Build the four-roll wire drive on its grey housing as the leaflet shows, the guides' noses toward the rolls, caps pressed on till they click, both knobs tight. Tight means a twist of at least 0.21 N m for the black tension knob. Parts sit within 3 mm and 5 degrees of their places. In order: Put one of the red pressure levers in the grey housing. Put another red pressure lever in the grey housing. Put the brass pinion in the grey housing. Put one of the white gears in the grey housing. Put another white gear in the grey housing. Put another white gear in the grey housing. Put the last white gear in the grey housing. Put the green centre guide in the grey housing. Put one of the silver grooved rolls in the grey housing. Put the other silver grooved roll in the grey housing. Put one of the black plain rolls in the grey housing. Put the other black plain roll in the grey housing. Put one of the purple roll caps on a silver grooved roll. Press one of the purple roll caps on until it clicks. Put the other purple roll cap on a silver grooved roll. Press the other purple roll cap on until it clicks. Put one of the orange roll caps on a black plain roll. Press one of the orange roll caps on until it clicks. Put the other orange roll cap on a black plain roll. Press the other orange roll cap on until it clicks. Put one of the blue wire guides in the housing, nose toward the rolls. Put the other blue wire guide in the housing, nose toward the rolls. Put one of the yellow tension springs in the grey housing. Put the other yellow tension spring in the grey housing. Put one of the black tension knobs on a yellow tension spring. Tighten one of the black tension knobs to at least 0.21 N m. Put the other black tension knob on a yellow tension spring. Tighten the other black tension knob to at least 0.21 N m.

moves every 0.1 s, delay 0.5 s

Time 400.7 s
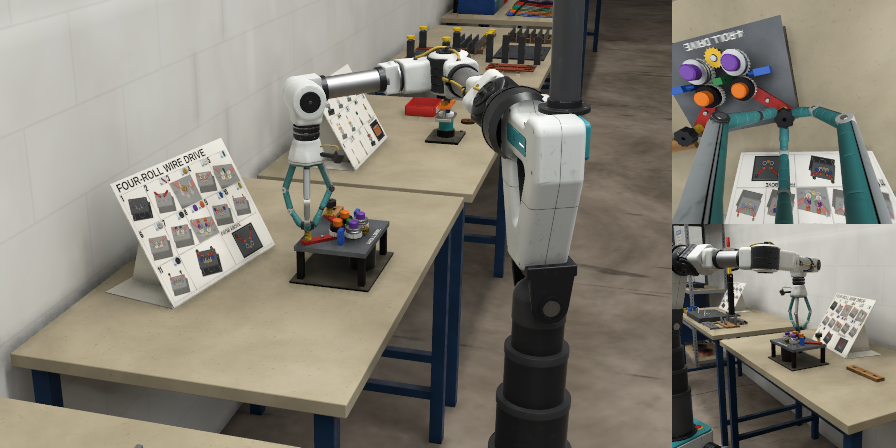C520 R481697779500600500415500448024t500482699i516510699m484509699e563617813

R501498499500440500500t500499500i502500500m499502500
R501498499500435500500t500498500i502501500m499502500
R501499499500434500500t500497500i504502500m498502500
R501499499500434501500t500497500i502501500
R501499499500434501500t500498500m498501500
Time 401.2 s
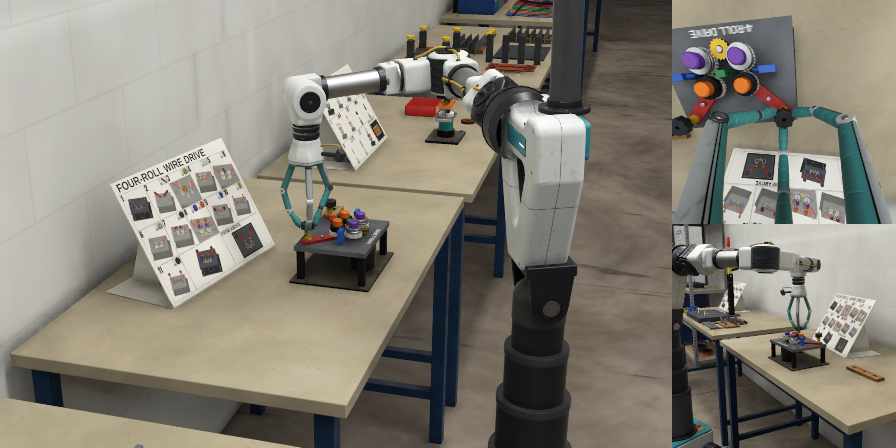C520 R481697779500600500427500432027t500480699i517511699m482509699e563617813

R501498499501434501500t500499500
R501498498501434500500t500499500i501500500
R501498498501434500500
R501499499500434500500
R501499499500434500500
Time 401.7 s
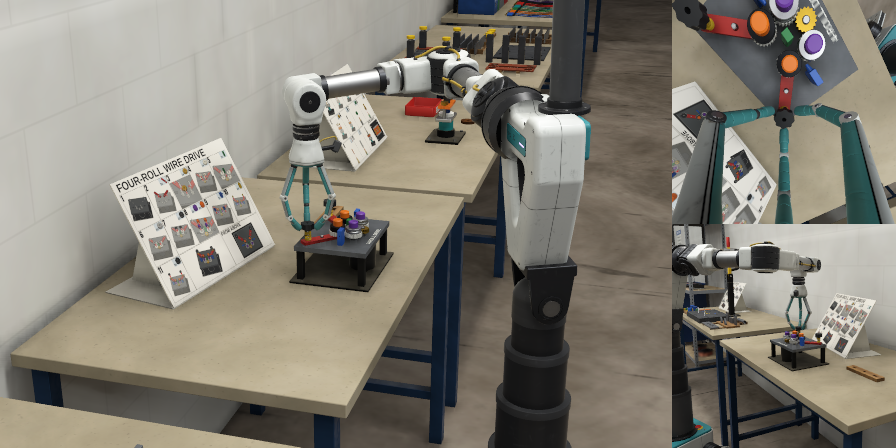C520 R481697779500600500518500402034t500477699i521513699m480512700e563617813

R501499499500434500500
R501498499500434500500
R501498499500434501500
R501498499500434501500
R502499499501434501500
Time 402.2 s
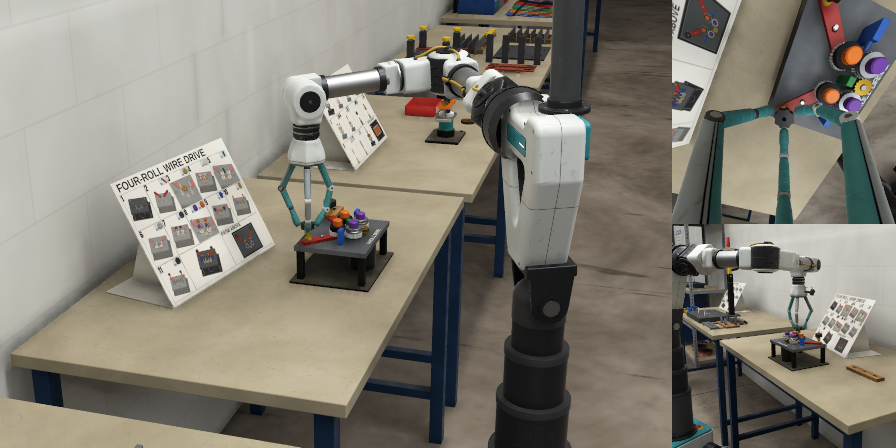C520 R481697779500600500594500465036t500475699i521513699m479512700e563617813

R501499499501434500500
R501499499501434500500
R501498499500434500500
R501498499500434500500
R501498499500434500500
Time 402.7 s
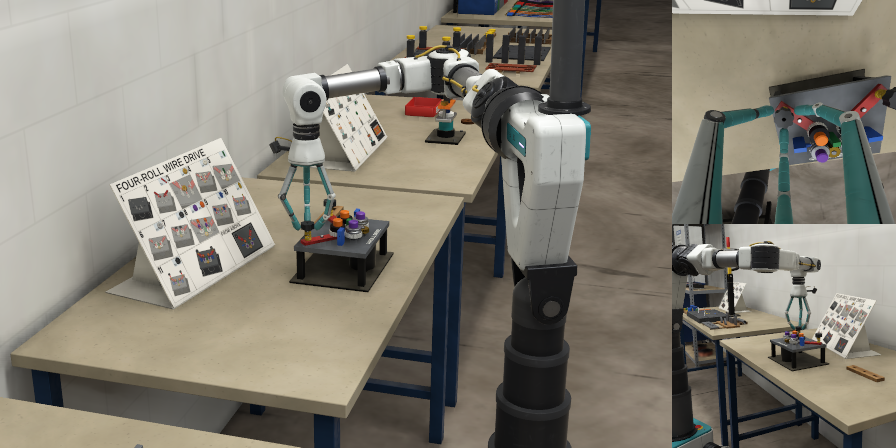C520 R481697779500600500578501563036t500475699i521513699m479512700e563616813

R501499499500434500500
R501499499500434500500
R501499499500434500500
R501498499500434500500
R501498498500434500500
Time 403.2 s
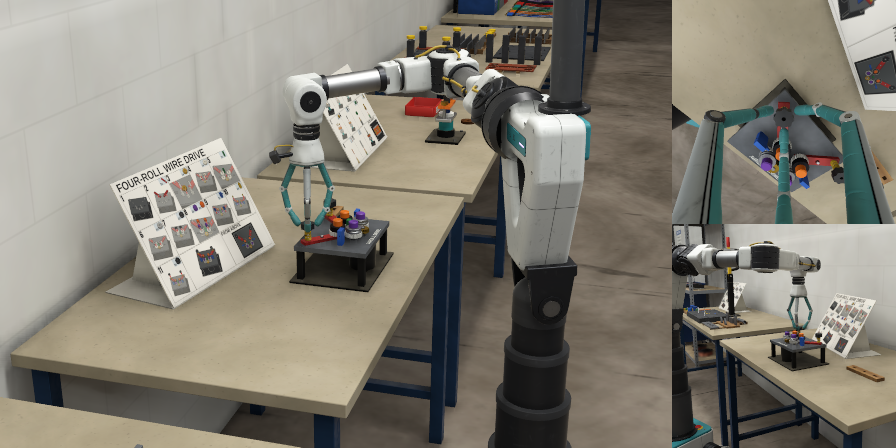C520 R481697779500600500486500599036t500475699i521513699m479512700e563616813

R501498498500437500500
R501499499500456501500
R501499499
hold
R501498499501499500500
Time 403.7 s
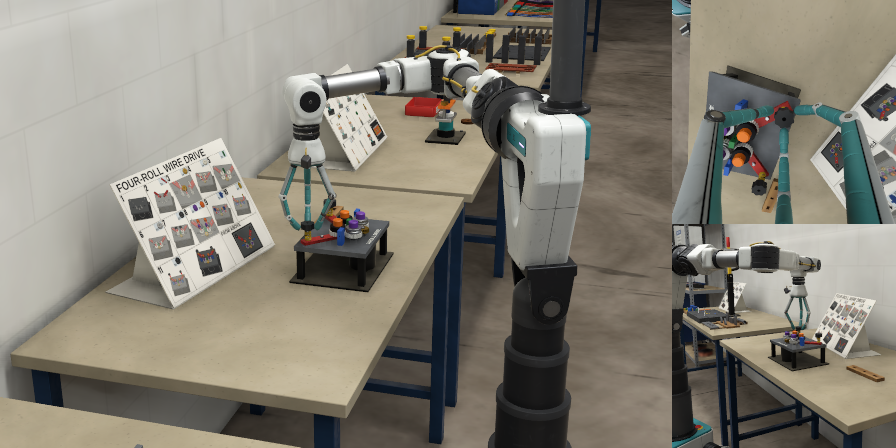C520 R481697779500600500408500539036t500475699i521513699m479512700e563616813

hold
hold
R501499498500502500500t500503500i498499500m503498500
R501499498500504500500t500505500i497498500m505497500
R501499499500507500500t500505500i497498500
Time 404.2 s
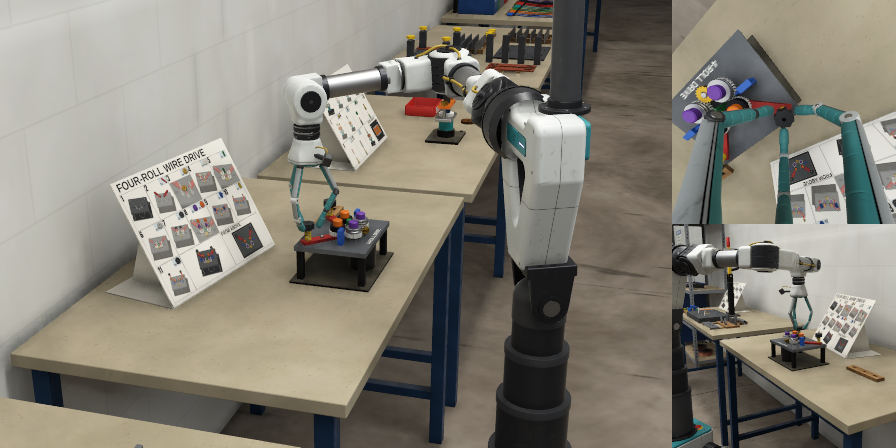C520 R481697779499600499400499491036t500475699i521513699m479512700e563616813

R501499499500512500500t500505500i497498500m505497500
R501498499500531500500t500500499i497498501m500499500
R501498499500551500500t500499500i496498501
R501499499500565500500t500507498i493497498m508494497
R501499499500569500500t500513496i487493494m516491494
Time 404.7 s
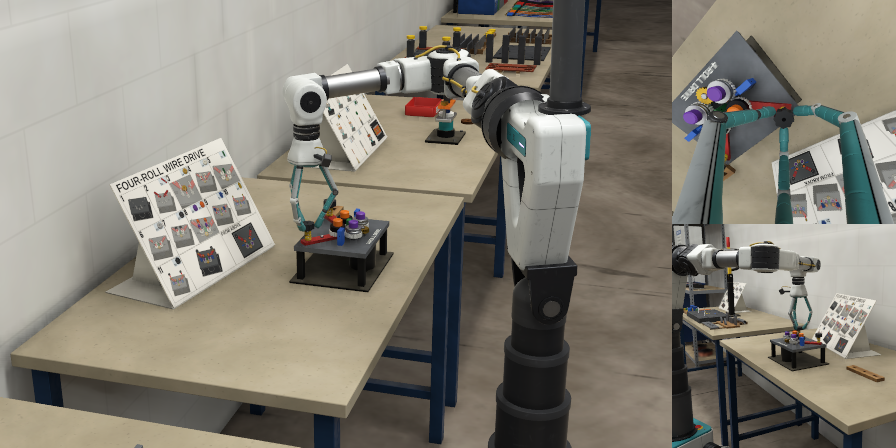C520 R481697779500600500400500494029t500479700i519511699m482510700e563616813

R501499499499570500500t500518494i480490491m522487491
R501498499500570500500i479490492
R501498499500571500500m521486491
R501498499500571500500m520486492
R501498499500571501500
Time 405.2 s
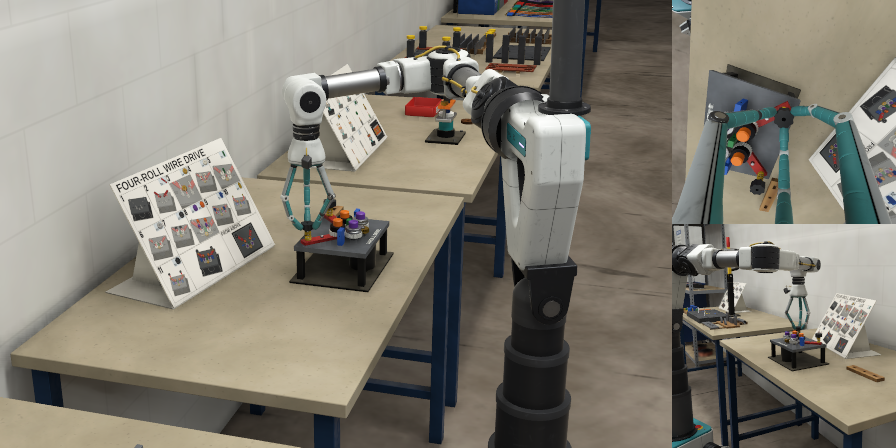C520 R481697779500600500417500556025t500481699i517509700m484510700e563616813

R501498499500571501500
R501498499500570500500
R501498499500570500500
R501498499500570500500
R501498499500571500500t500514496i481493494m518487493
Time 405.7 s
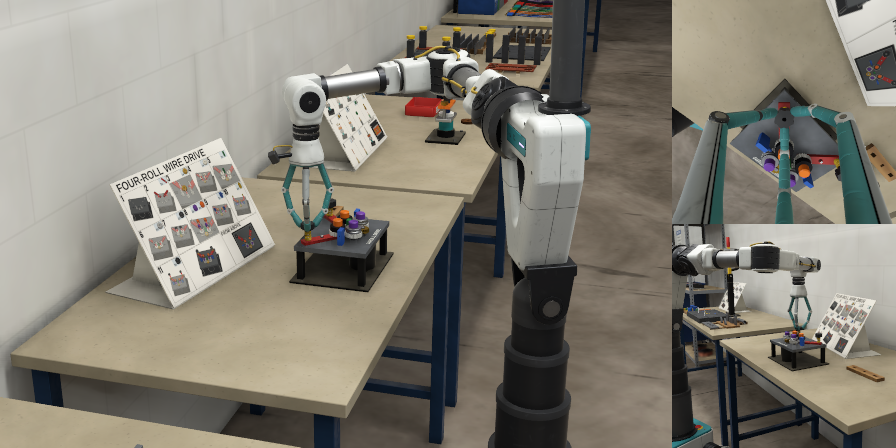C520 R481697779500600500512500599023t500482699i517508699m485510699e563617813

R501498499500571500500t500516495i479492492m520486491
R501498499500571500500
R501498499500570500500i480491492
R502498499500570500500
R502498499500571500500
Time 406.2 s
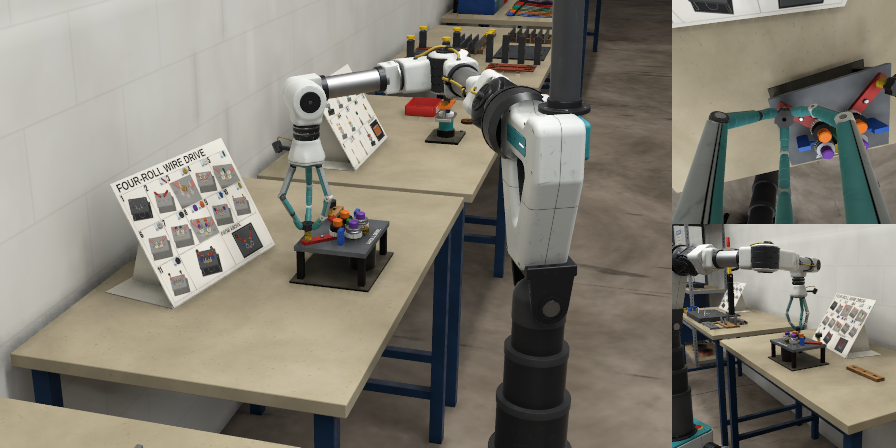C520 R481697779500600500594500535023t500482699i517508699m485510699e563616813

R501498499500571500500
R501498499500571500500
R501498499500570500500
R501498499500570500500
R501498499499570500500
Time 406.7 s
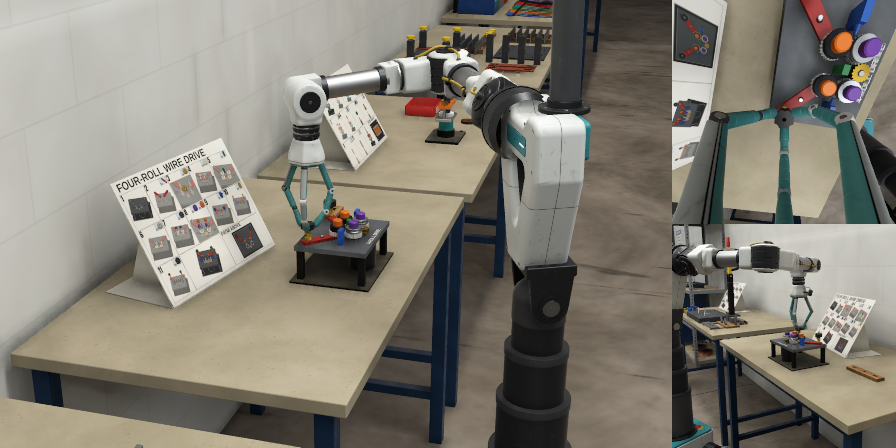C520 R481697779500600500573500432023t500482699i516509699m485510699e563616813

R501498499499571500500
R501498499500567500500
R501498498500546500500
R501498498500523500500
Rt500511497i486495496m515490494
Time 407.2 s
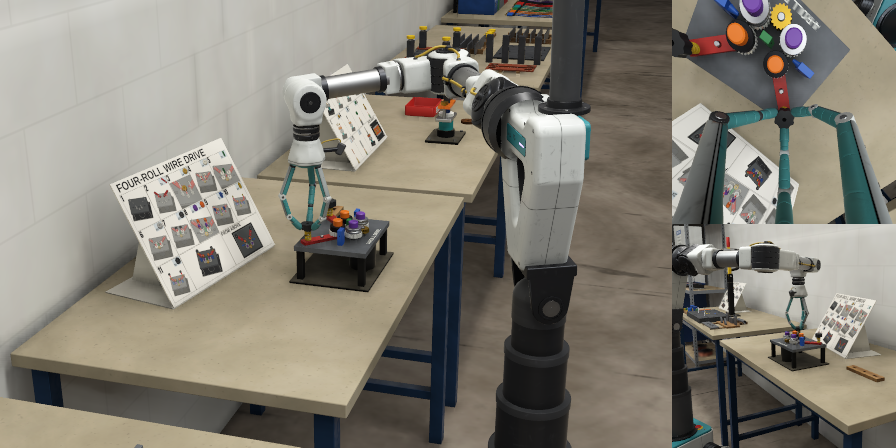C520 R481697779500600500472500404023t500482699i516509699m485510699e563616813

hold
hold
hold
hold
hold
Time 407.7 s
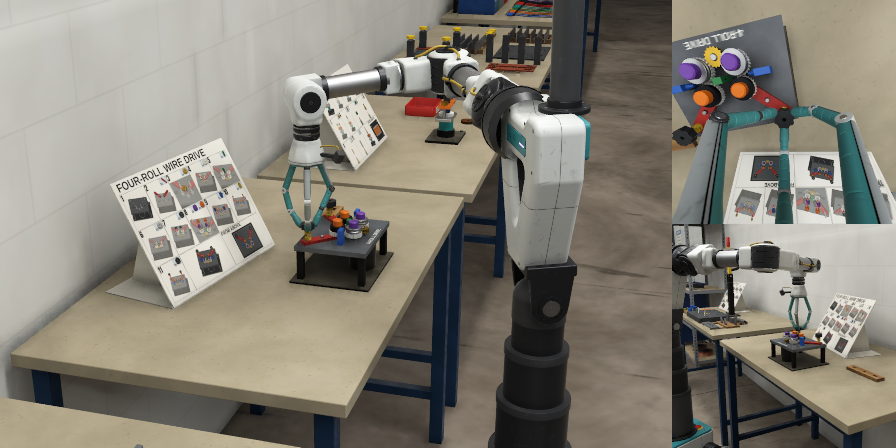C520 R481697779500600500415500448023t500482699i516509699m485510699e563616813

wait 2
R501498498500498500500t500506499i493497498m508495498
R501498498500492500500t500501500i500500501m500500501
R501498498500472500500t500499500i501501500m499500500
R501498499500450500500t500499499i501501499m499501499
R501498499500435500500t500498499i502501499
R501498499501430500500t500498500i503501500m499502500
R501499499501429501500t500497500m498502500
R501499499500429501500i502501500m497502500
R501499499500429500500t500499500m498501500
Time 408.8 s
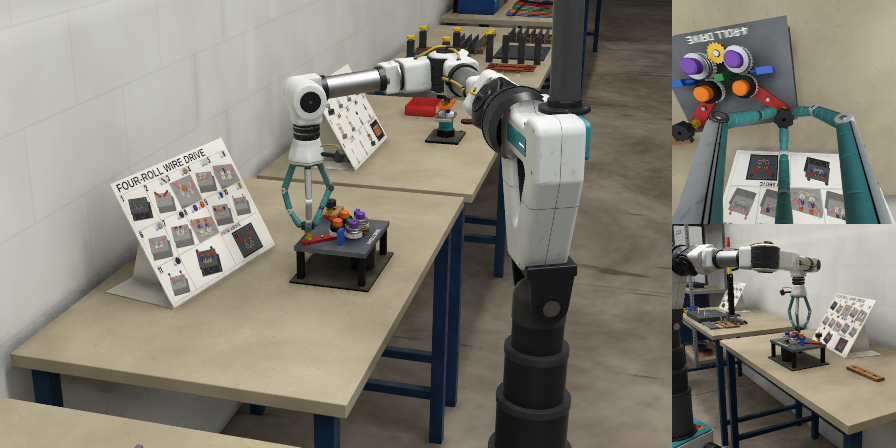C520 R481697779500600500422500437027t500480699i517510700m482510700e563616813

R501499499501429500500t500499501m499500500
R501499499501429500500
R501498499500429500500
R501498499500429500500
R501498499500429501500
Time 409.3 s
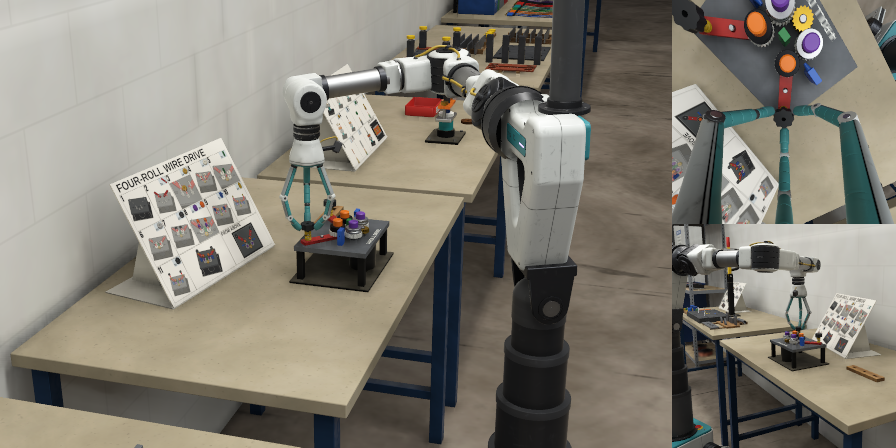C520 R481697779499600500516500401034t500476699i520512699m480512699e563616813

R501499499500429501500
R501498499501429501500
R501498498501429500500
R501498498501429500500
R501499499500428500500
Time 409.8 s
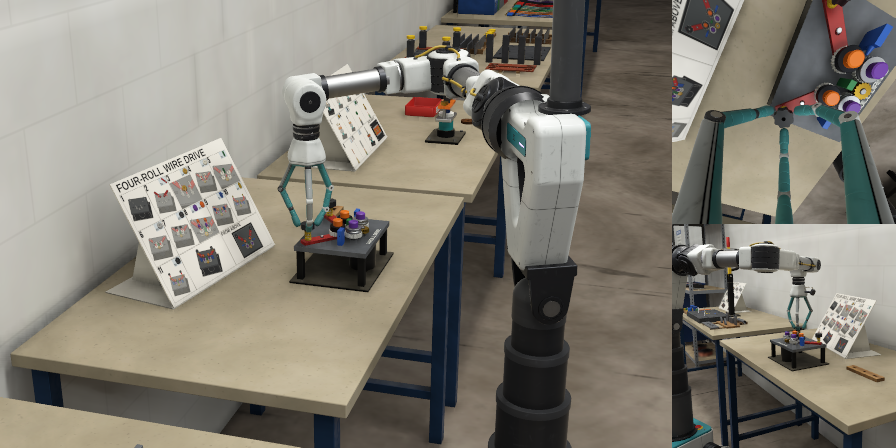C520 R481697779500600500596500471036t500475700i521512699m479513699e563616813

R501499499500428500500
R501499499500429500500
R501499499500429500500
R501499499500429500500
R501498499500429500500
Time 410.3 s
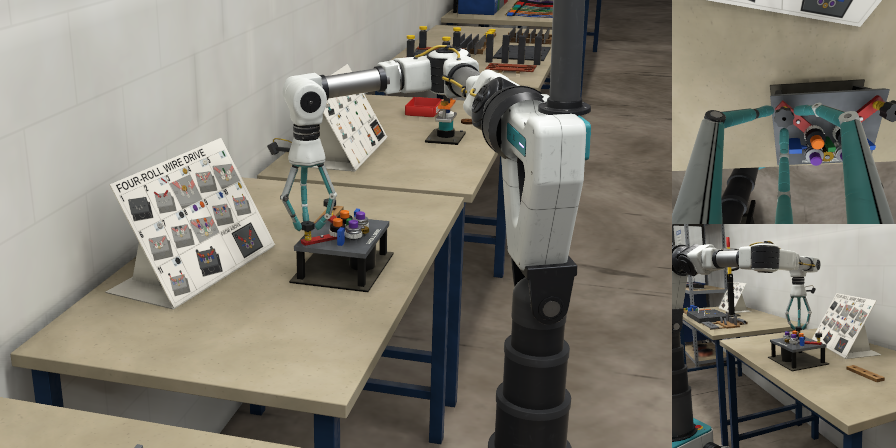C520 R481697778500600500569500573036t500475700i521512699m479513699e563616813

R501498499500429500500
R501498499500429500500
R501499499500429501500
R501499499500433501500
R501499499501453500500
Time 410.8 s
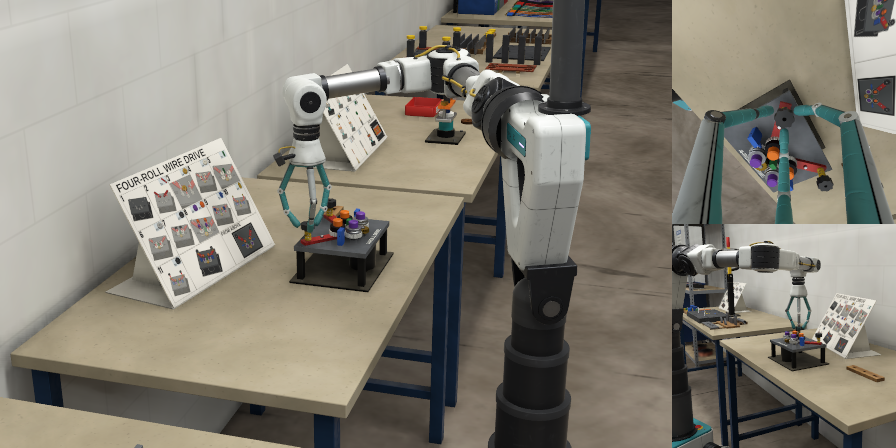C520 R481697779500600500465500594036t500475700i521512699m479513699e563616813

R501498498
R501498498500493500500
hold
hold
R501499499500502500500t500503500i498499500m502498500
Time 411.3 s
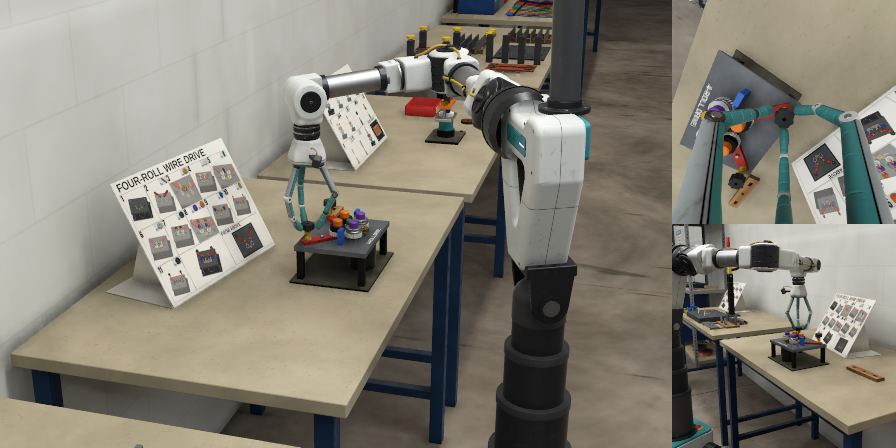C520 R481697779499600499401499512036t500475700i521512699m479513699e563615813

R500499499500504500500t500505500i497498500m504497500
R501499499500507500500t500505500i497498500
R501498499500513500500t500505500i497498500m504498500
R501498499500531500500t500505500i497498501m505498500
R501498498500551500500t500501499i500501500m501499499
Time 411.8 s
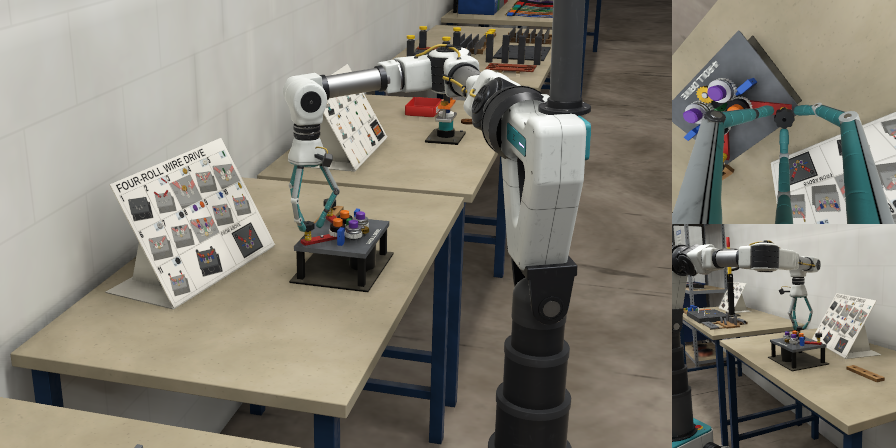C520 R481697779499600500400499491036t500475700i521512699m479513699e563616813

R501499498500564500500t500507497i492496497m508494497
R501499498500569500500t500513496i483492494m515489494
R500498499500570500500t500517494i479489491m521486491
R501498499500570500500i479489492
R501498499500571500500
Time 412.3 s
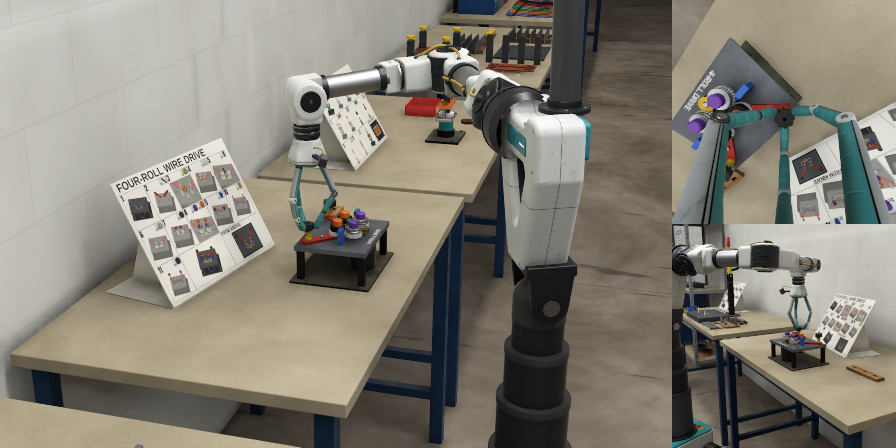C520 R481697779500600500400500510026t500481700i518510700m483511700e563616813

R501498499500571500500t500514496i482491494m517487493
R501498499500571500500t500516495i479490492m519486492
R501498499500570500500
R501498499500570500500t500514495i481491493m517488493
R502498499500570500500t500512496i484492494m515489494
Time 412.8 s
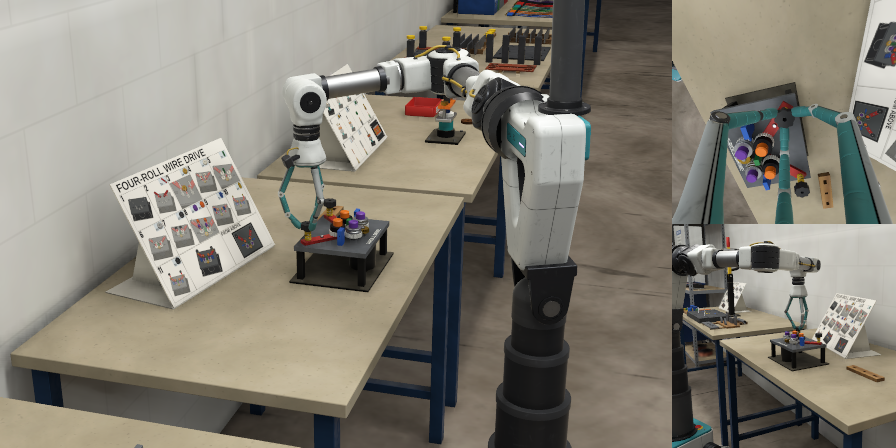C520 R481697778500600500458500591023t500483699i517509699m484510699e563616813

R502498499500571500500i485493495m514489495
R502498499500571500500
R502498499500571500500t500514496i482492494m516489494
R502498499500570500500t500516495i480491493m518488492
R502498499500570500500t500517495m519487492
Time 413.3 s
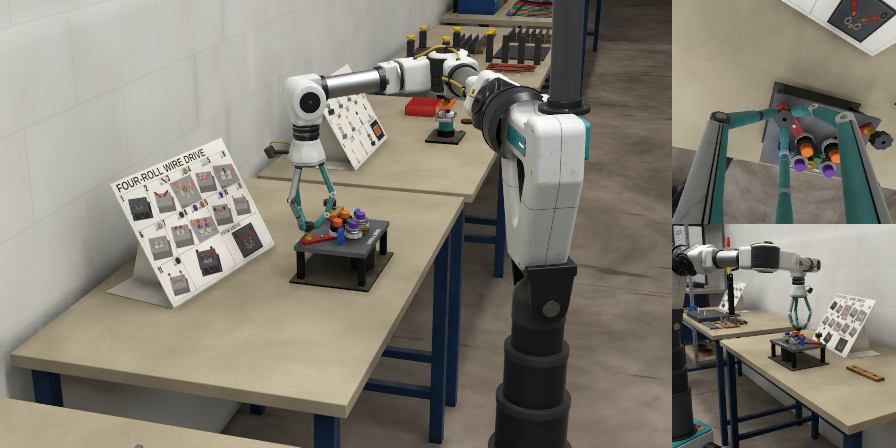C520 R481697778500600500562500578024t500483699i517509699m484510699e563616813

R502498498500570500500
R502498498500571500500
R501498498500571500500
R501498498499570500500
R501498498499570500500
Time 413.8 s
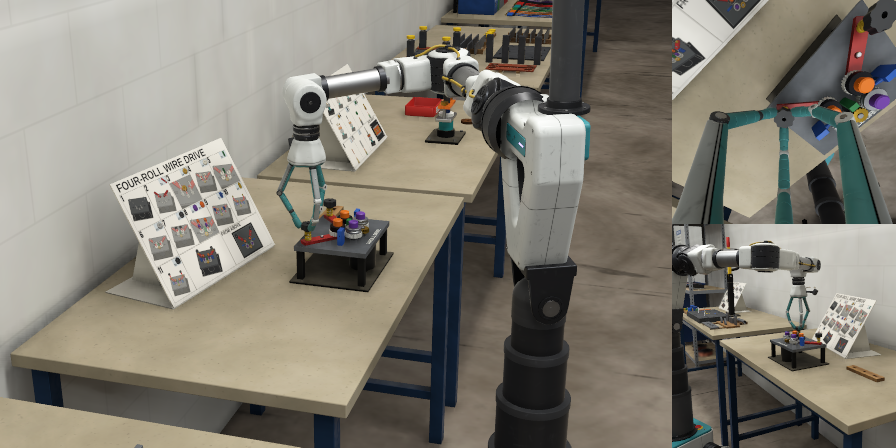C520 R481697779500600500598500480024t500482699i516509699m484509699e563616813

R501498498499570500500
R501498498500571500500t500516495i481489493m520488492
R501498498500571500500
R501498498500566500500
R501498499500546500500
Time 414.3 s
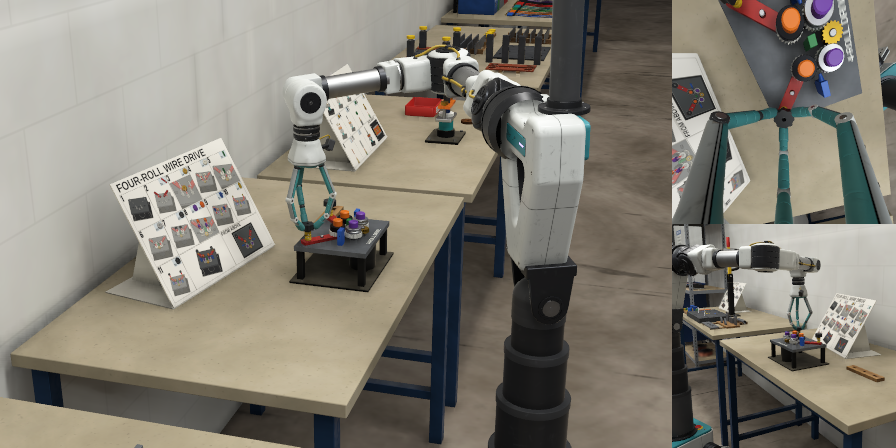C520 R481697779500600500527500404023t500482699i516509699m484509699e563616813

R501498499500523500500
hold
hold
Rt500511497i487493495m514491495
Rt500508498i490495497m510493497
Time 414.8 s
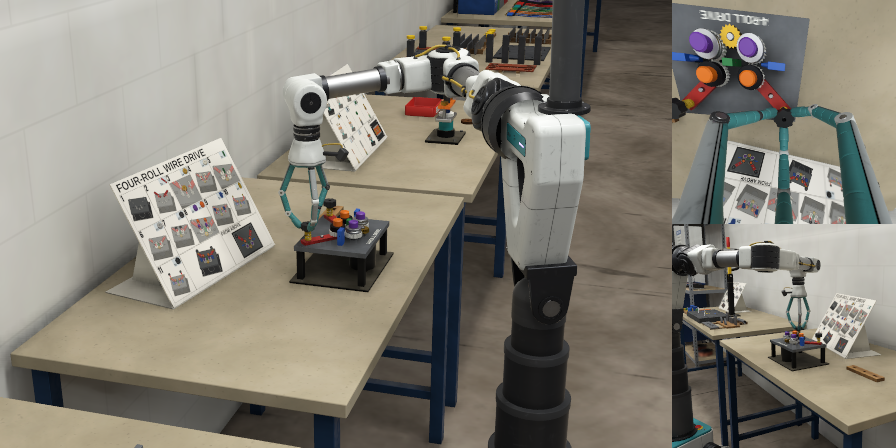C520 R481697779499600500427500432023t500482699i516509699m484509699e563616813

R501498498500498500500t500503499i496498499m504498499
R501498499500492500500t500499500i501500500m500500499
R501498499500473500500i501500500m499500500
R501499499500453500500t500499500i502501500m499501500
R501499499500440500500t500498500i502501500m499502500
R501499499500436500500t500496500i503501500m498502500
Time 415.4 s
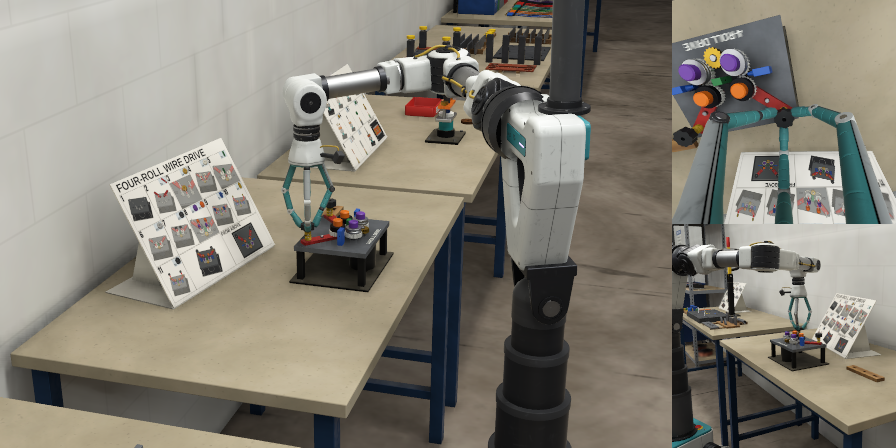C520 R481697779500600500415500448024t500482699i516509699m483509700e563616813

R501499498500434500500i502501500m498502500
R501498498500434500500m498501500
R501498499501434501500
R501498499501434501500i501501500
R501499499501434501500t500499500
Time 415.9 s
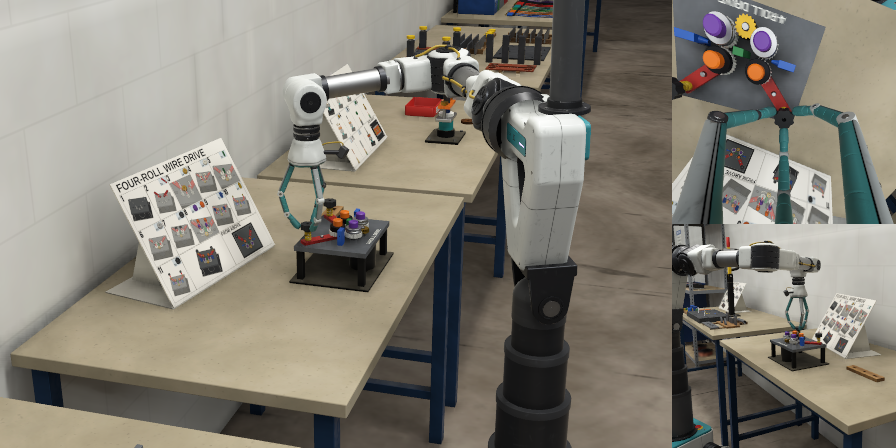C520 R481697779500600500458500409031t500479699i519511699m481511700e563616813

R501499499500434500500
R501499499500434500500
R501498499500434500500
R501498498501434500500
R501498498501434500500
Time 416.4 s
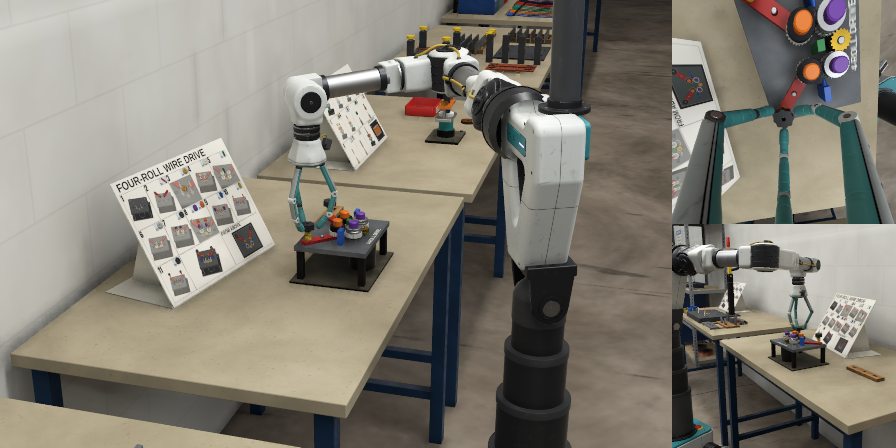C520 R481697779499600500556500417036t500476699i521512699m479512700e563615813

R500499498500434500500
R500499499500434500500
R501499499500434501500
R501498499500434501500
R501498499500434500500
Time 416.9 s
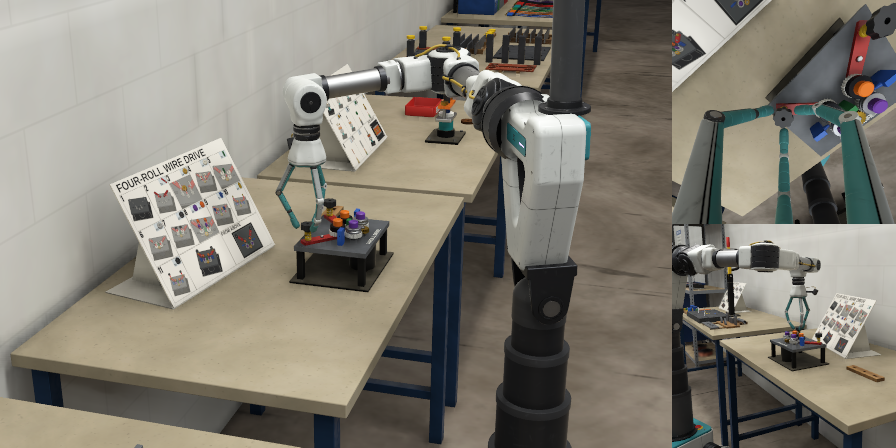C520 R481697779500600500600500506037t500475699i522512699m479512700e563616813

R501498499500434500500
R501499499500434500500
R501498499500434500500
R501498499501434500500
R501499499501434501500
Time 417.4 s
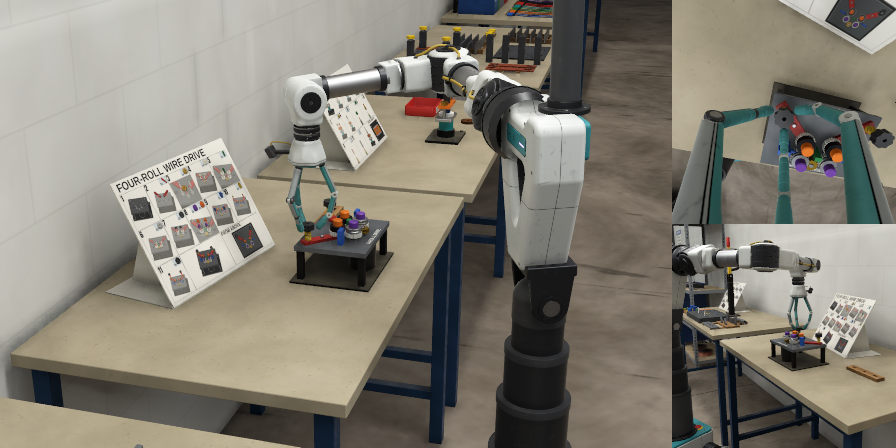C520 R481697779499600500546500589037t500475699i522512699m479512700e563616813

R501499499500434501500
R501499499500434500500
R501499499500434500500
R501499498500437500500
R501498499501457500500
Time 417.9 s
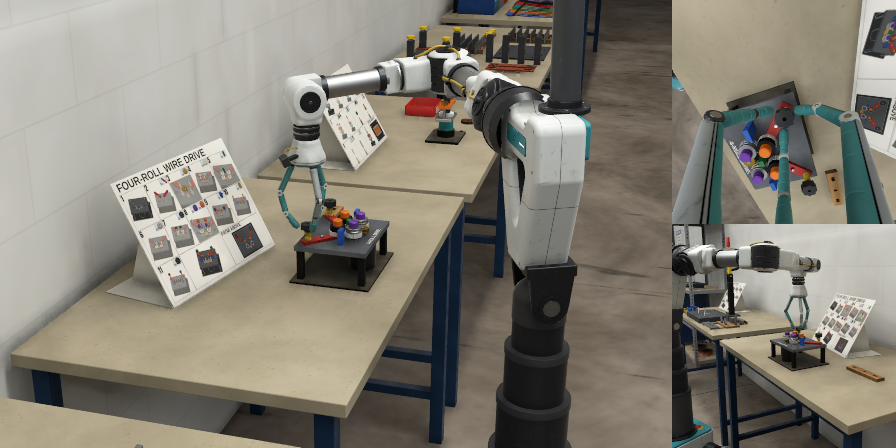C520 R481697779500600500447500585037t500475699i522512699m479512700e563616813

R501498498501478500500
hold
R501499499500499500500
hold
hold
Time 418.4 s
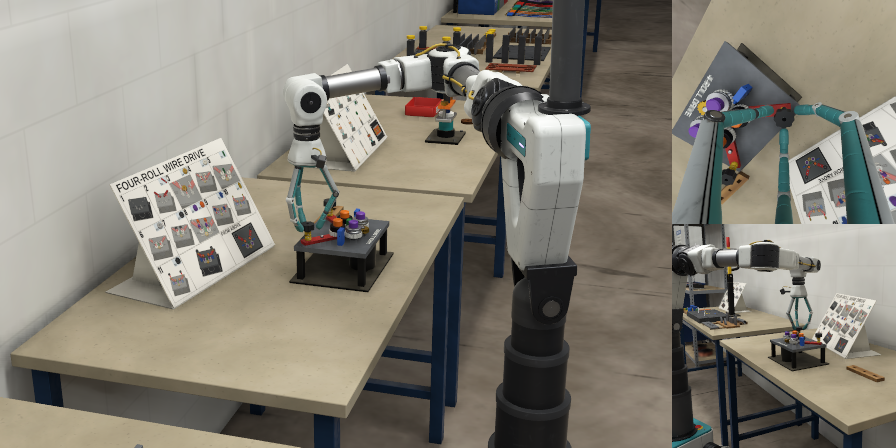C520 R481697779499600499400499501037t500475699i522512699m479512700e563615813

R501499499500502500500t500502500i498499500m503498500
R501499499500504500500t500505500i496498500m505497500
R501499499500507500500i496498500
R501498499500512500500t500505500i496498500m505497500
R501498498500529500500t500505500i496498500m501500500
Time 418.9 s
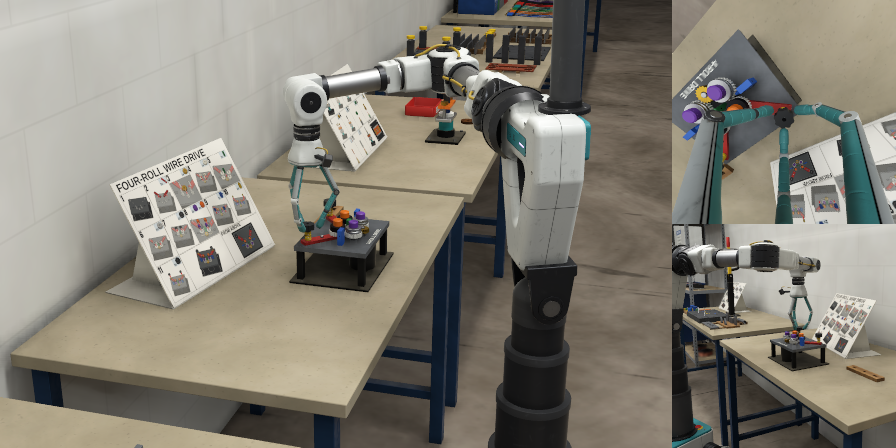C520 R481697779499600500400499491037t500475699i522512699m479512700e563615813

R501498498500546500500t500501500i499499500m502498499
R501499498500558500500t500506498i491496497m510493496
R501499499500563500500t500512496i484492494m517488493
R501499499500564500500t500511496m515489494
R501498499500564500500
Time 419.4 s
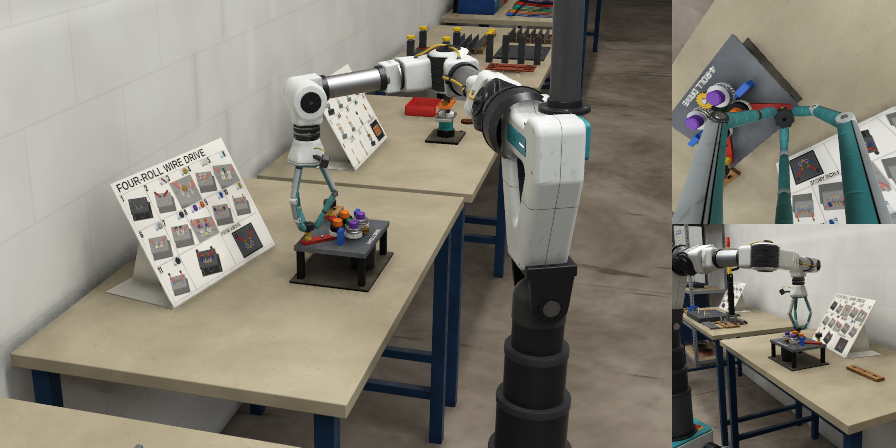C520 R481697779499600500400499502027t500481700i518510700m483511700e563615813

R501498499500564500500
R501498499500564500500
R501498499500564501500
R501498499500564501500
R501498499500564500500
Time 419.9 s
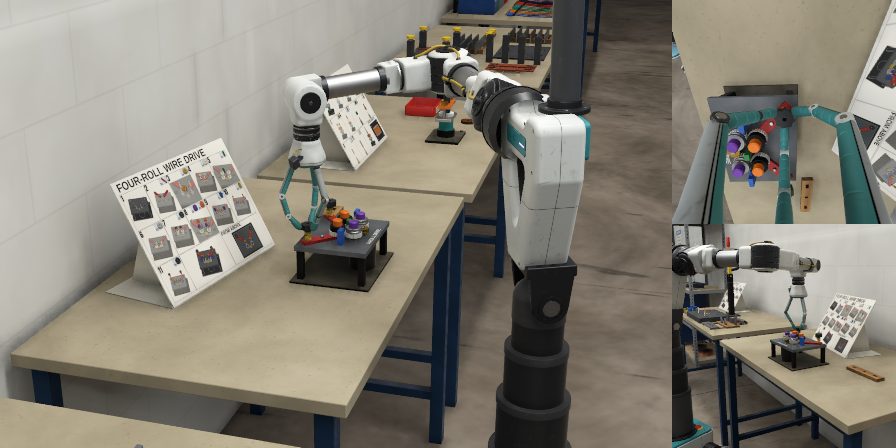C520 R481697779500600500441500580024t500482699i517509699m484510699e563616813

R501498499499564500500
R501498499500564500500i484494495
R501498499500564500500
R501498499500564500500
R501498499500564500500
